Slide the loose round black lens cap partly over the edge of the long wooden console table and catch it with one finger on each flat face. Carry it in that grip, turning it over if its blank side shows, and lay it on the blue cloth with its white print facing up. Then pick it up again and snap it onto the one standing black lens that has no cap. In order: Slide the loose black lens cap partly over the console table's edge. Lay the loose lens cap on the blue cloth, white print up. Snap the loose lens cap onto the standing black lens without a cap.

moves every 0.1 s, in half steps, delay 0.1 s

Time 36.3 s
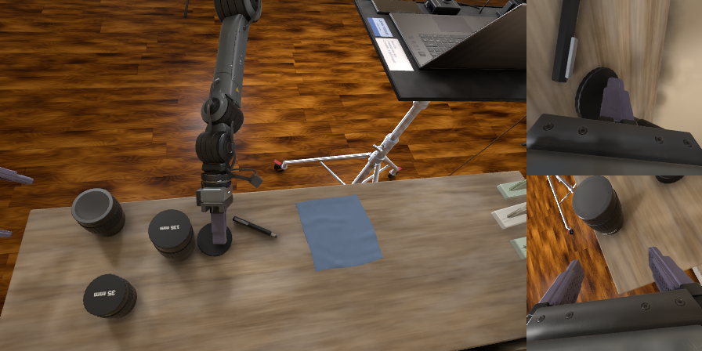C559 R396637309562577510491520402094e305561354 L493661304510561421482423438000e495595432

L469516574
L470516572
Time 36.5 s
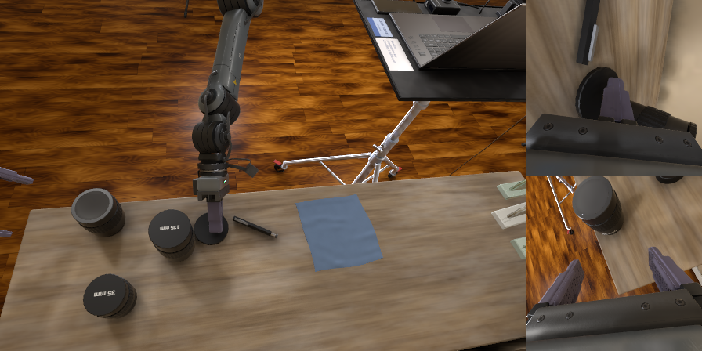C559 R397637309562577510491520402094e305561354 L490661311509561422482424438000e496595438

L471516566
L471516559
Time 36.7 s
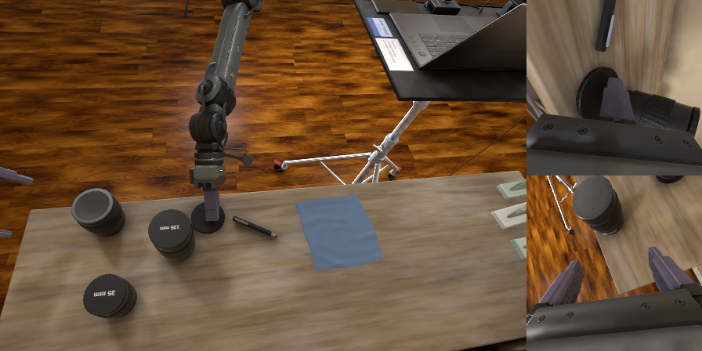C559 R396637309562577510491520402094e305561354 L487661318510561421482423438000e497594444

L476516550
L483516541
